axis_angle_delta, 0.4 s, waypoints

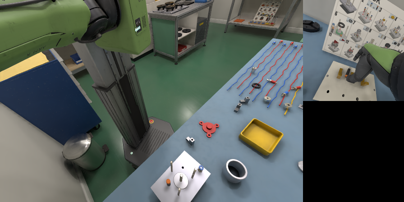R 462 -559 924, 8 16 -98, 89 -45 0, 40, tips 15 9 124, 15 84 126, 7 43 74, -10 40 66. Base. Camera 420 -412 1351, -42 56 -72, 87 48 -13

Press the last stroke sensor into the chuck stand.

position: -0.2 0.0 -0.2; rotation: 0.03 -0.06 -1.00 0.8; gripper: 4.0; thumb: 0.0 0.0 0.0; index: 0.0 0.0 0.0; middle: 0.0 0.0 0.0; ring: 0.0 0.0 0.0
base: 0.0 0.0 0.0
